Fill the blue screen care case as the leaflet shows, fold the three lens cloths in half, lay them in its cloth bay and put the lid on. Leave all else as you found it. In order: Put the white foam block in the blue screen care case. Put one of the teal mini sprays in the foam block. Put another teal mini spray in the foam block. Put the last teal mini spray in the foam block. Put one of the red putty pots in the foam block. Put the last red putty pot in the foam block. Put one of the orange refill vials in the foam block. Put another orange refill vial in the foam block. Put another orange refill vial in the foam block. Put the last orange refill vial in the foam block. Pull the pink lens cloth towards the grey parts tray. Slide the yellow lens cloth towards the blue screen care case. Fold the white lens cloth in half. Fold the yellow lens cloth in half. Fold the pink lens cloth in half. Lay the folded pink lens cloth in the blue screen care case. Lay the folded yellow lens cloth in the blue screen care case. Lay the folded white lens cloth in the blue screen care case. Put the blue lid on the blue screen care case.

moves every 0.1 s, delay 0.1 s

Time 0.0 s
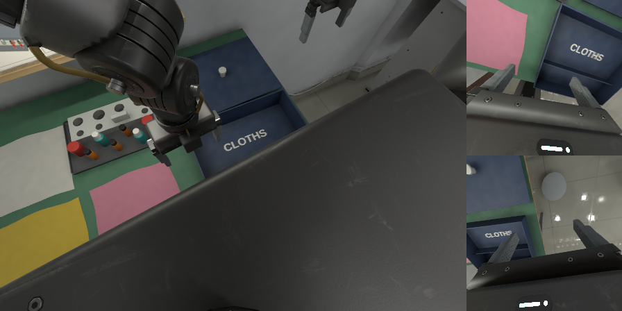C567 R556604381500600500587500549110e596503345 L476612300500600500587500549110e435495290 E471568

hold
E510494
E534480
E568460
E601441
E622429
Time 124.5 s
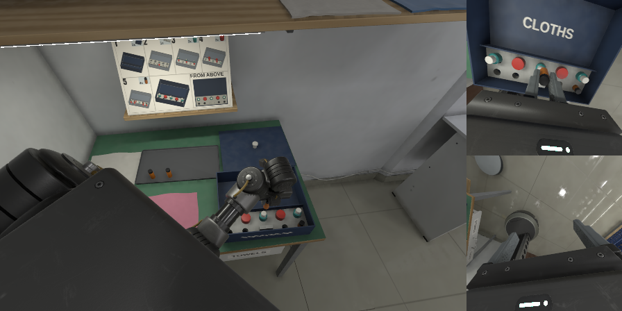C549 R653607233500600500579500438110e635507182 L531676343497599513600502509019e475641291 E538550

L536502477
L526509483
L515517490
L507522495
L502521499
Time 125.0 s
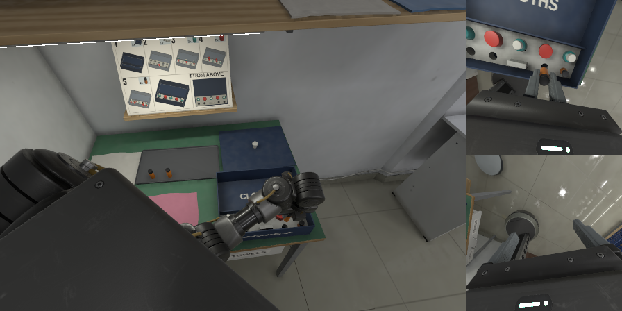C549 R653607233500600500579500438110e635507182 L546679333497599513600502509019e480639294 E538550

L500520501
L499518500
L499516500
L499514500
hold
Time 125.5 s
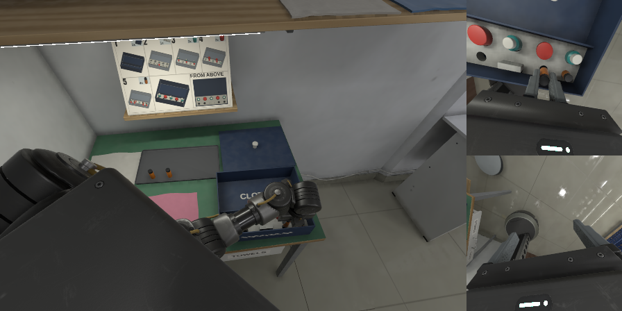C549 R653607233500600500579500438110e635507182 L547688332497599513600501509019e478639297 E538550

L500503500
hold
hold
L500501499
L501502499
L501504498
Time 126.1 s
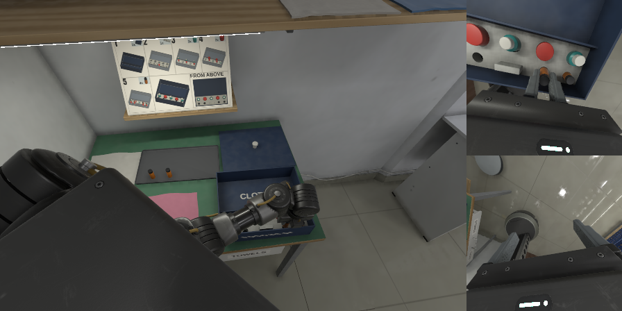C549 R653607233500600500579500438110e635507182 L547690332498599513600501509019e477639298 E538550

L500504499
L500504499
L499504500
L500505500
L500506500
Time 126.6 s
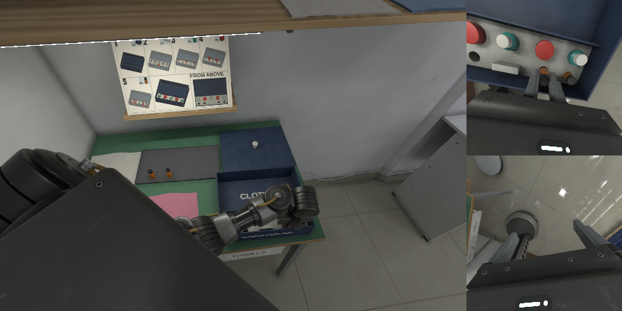C549 R653607233500600500579500438110e635507182 L547692332498599513600501509019e477639298 E538550

L500507500
L499508501
L499509501
L500508500
L500506500
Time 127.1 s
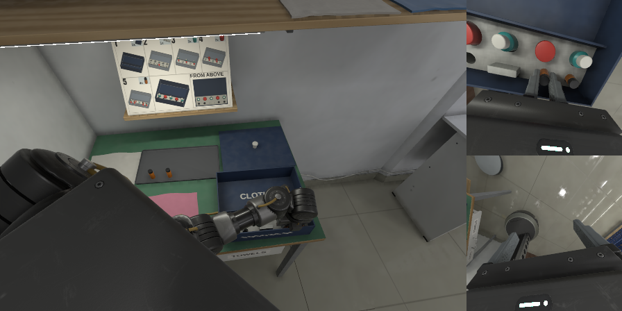C549 R653607233500600500579500438110e635507182 L547696332498599513600501509019e476639300 E538550

L501505500
hold
hold
hold
L499500500500500500510
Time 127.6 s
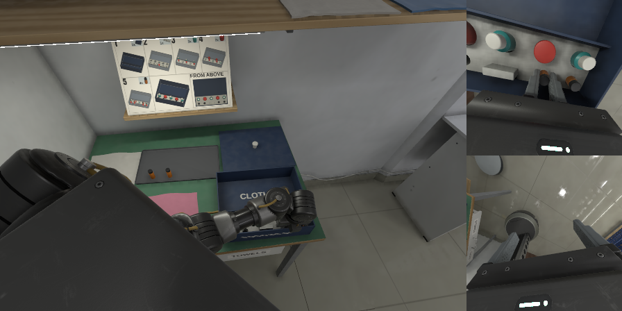C549 R653607233500600500579500438110e635507182 L547698332498599513600501509019e476639300 E538550

L499500499500500500509
hold
L500500500
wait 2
L500494500
L500487500
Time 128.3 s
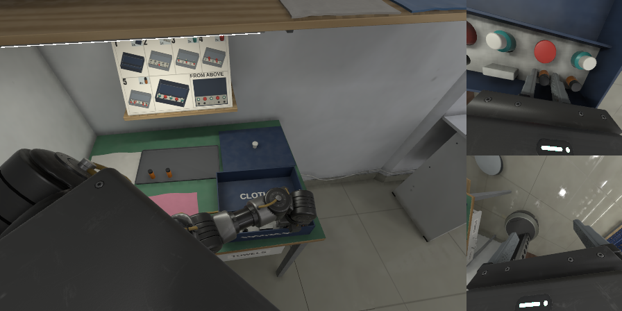C549 R653607233500600500579500438110e635507182 L547698332498599513600501509028e476639300 E538550

L500478499
L500473500
L499470501
L496470503e511499489
L489472509e507500488
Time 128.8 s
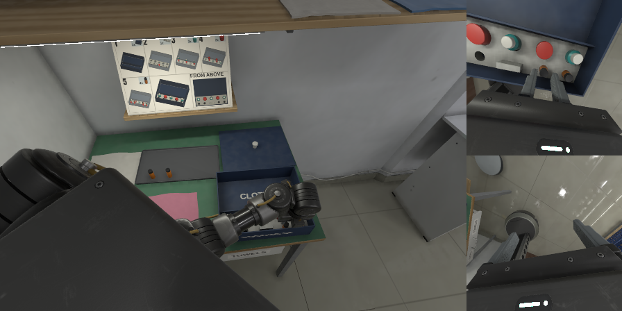C549 R653607233500600500579500438110e635507182 L547687332498599513600501509028e477639297 E538550

L479476516
L465485522
L455493524500500501503
L449499526
L448501526
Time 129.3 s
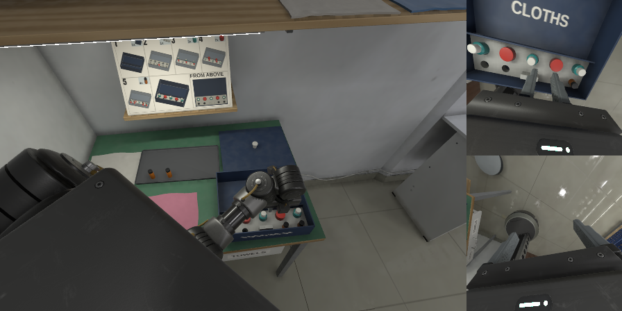C549 R653607233500600500579500438110e635507182 L533679341498599513600501509028e476641291 E538550

L448501526
L449501525
L449501525
L448501526e490503496
L448501526
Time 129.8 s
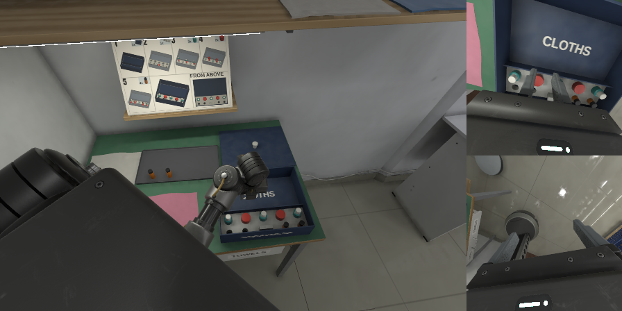C549 R653607233500600500579500438110e635507182 L509679353498599513600501508031e467643288 E538550

L449500525500500500503
L449500526
L449500526
L449501526501499500500
L449501526
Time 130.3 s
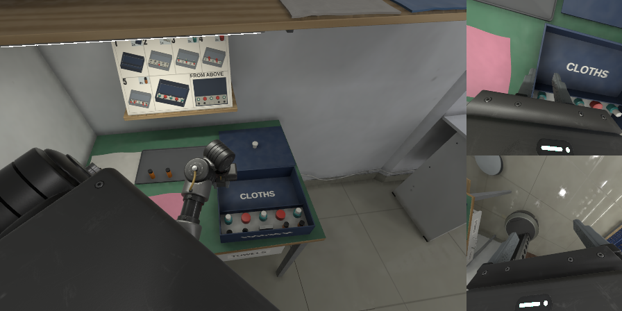C549 R653607233500600500579500438110e635507182 L485679365498599512600501508034e464644289 E538550

L449501525
L449500525
L449500526501500501503
L448500526
L448501526
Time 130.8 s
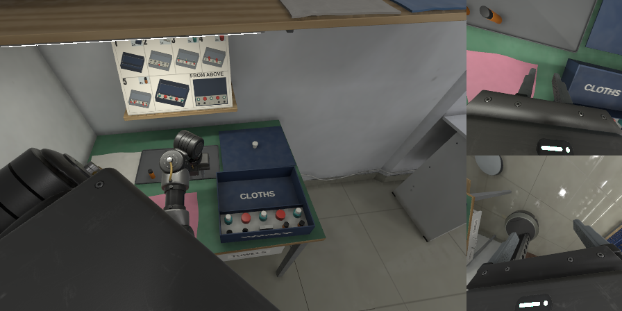C549 R653607233500600500579500438110e635507182 L461680377498599513600501509034e460643296 E538550

L448500526500500500500
L449500525
L450501525
L455505522
L462510519
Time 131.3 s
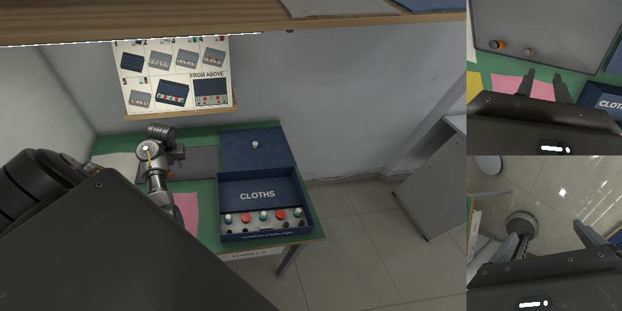C549 R653607233500600500579500438110e635507181 L437681389498599513600500509037e452640308 E538550

L474519513
L484525507
L493526503
L497523501e484499498
L499520500e487499498
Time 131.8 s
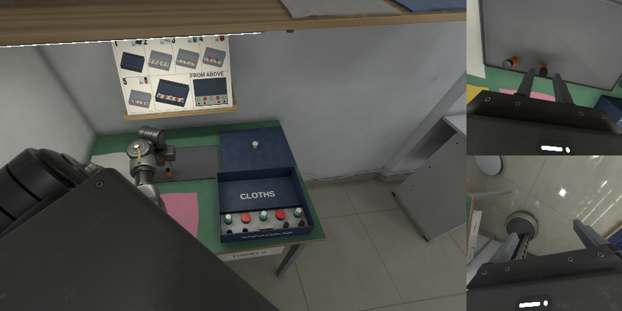C549 R653607233500600500579500438110e635507181 L427690394498599513600501509037e441638312 E538550

L500518499e489499498
L500516499
L500513500
L500508500
hold
